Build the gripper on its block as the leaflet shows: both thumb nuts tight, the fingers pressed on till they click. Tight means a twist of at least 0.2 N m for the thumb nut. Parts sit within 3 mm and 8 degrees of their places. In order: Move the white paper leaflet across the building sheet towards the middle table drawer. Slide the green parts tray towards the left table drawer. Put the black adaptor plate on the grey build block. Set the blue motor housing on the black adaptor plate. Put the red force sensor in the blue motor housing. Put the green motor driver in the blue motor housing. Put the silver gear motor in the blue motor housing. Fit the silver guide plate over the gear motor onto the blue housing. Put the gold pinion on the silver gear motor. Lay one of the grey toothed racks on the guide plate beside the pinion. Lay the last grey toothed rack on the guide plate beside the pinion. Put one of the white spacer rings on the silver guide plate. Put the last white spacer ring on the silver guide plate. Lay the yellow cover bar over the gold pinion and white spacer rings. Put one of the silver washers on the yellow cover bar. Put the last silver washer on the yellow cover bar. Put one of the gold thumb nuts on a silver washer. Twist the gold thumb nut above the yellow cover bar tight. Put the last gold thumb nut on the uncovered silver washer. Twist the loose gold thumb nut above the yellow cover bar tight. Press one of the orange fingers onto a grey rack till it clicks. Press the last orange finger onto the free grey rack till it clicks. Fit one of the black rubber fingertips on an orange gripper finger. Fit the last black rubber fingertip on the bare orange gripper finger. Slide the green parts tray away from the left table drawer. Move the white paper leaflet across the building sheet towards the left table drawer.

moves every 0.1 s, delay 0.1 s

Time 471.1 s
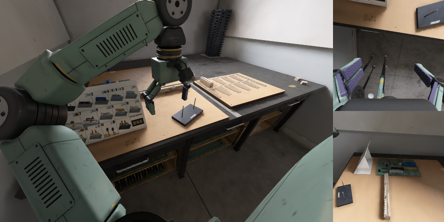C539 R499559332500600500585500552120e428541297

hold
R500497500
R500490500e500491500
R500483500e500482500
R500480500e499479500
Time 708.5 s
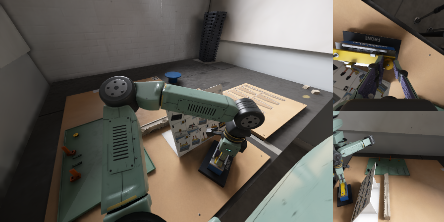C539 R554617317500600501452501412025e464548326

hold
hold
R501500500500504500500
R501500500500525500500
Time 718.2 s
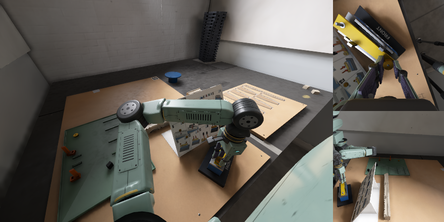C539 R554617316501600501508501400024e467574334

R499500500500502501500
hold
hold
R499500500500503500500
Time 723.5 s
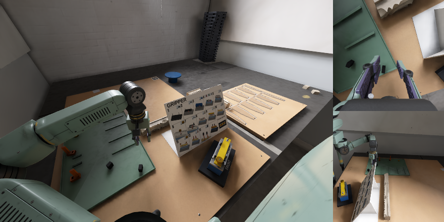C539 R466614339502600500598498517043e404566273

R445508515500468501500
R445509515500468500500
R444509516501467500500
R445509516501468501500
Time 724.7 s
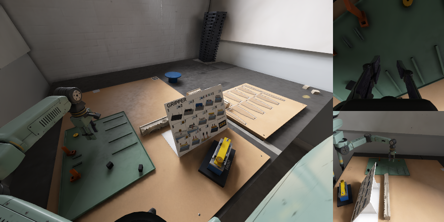C539 R392627359500600502489498599043e402571267

R446512516501468502500
R449511515501470502500
R458509514501475501500
R466509512501480501500
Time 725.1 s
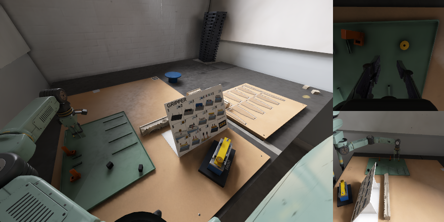C539 R368632365499600502444497583043e405574280

R477506509500486502500
R486503506500492502500
R494501504
R499501503501499501500
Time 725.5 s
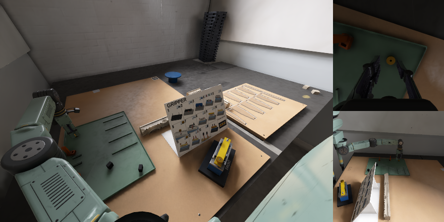C539 R357634367498600502427497568043e412577294

hold
hold
hold
hold
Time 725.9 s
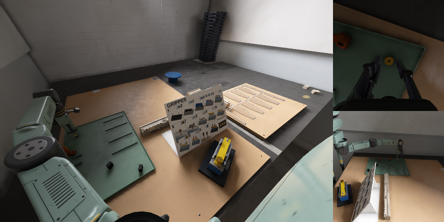C539 R356635368497600503426496567043e412578294

R500505501499501500500
R500510502
R500512502
R499510501
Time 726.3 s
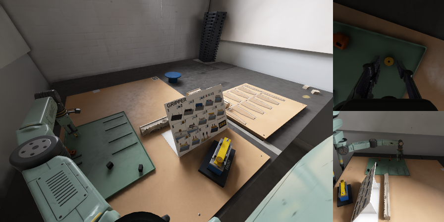C539 R356637369497600502426497568043e413579295

R500507501
R500504501
R500502500
hold
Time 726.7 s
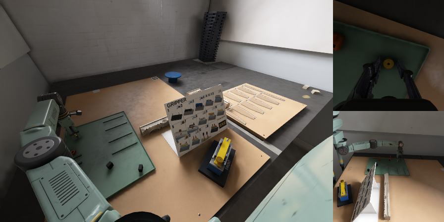C539 R356640369497600502426497568043e413580296

hold
R500500500500500500470
hold
hold
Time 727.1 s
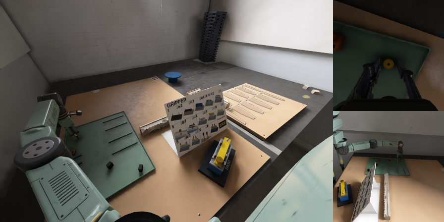C539 R356640369497600502426496568041e413581296

hold
hold
hold
hold
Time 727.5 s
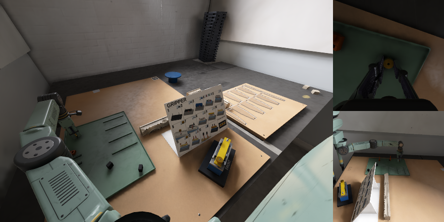C539 R356640369497600502426496568025e413581296

hold
hold
hold
R500491500
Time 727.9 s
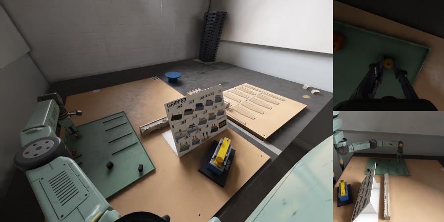C539 R356640369497600502426496568024e413581296

R502481499
R510473495500498500500
R519472490500495499500
R529479484500493499500
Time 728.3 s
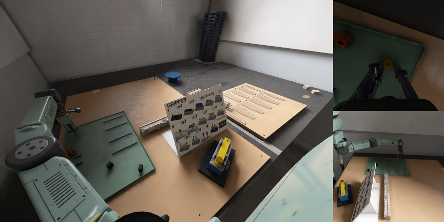C539 R358633368496600502426496567024e411576292

R539488479500491499500
R545492477500490499500
R550492476500489498500
R555491475499488498500
